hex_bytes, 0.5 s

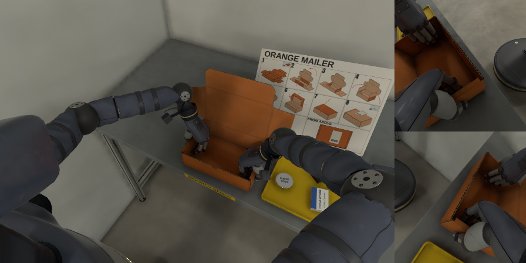R 129 781 427, 20 97 -11, -86 23 46, 4, tips 16 39 123, 22 58 124, 5 59 123, -12 59 120, -27 58 109. L -77 790 558, -32 95 -3, -80 -25 54, 4, tips 15 -37 124, 21 -56 123, 5 -57 124, -12 -55 121, -27 -55 109. Base. Camera 1675, -6 78 63, 100 7 0

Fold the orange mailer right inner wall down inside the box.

7F780D8129997F97FAFFF80080C7F78008008007FF80C80C7FF7EF807800800800800800800800800800FEA800800800800800800800800800800800800800800800800800800
